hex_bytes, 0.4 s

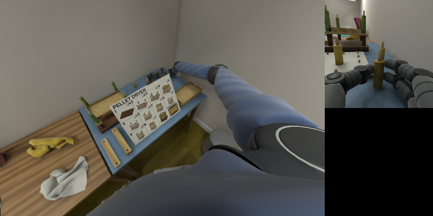R -129 658 817, -91 9 -41, -42 -1 91, 17, tips 0 -20 176, 15 19 178, -15 19 178. Base. Camera 1481, 0 80 60, 100 0 0

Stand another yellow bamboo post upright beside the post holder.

800800800800800800E2A800784826800868819800864821800800800
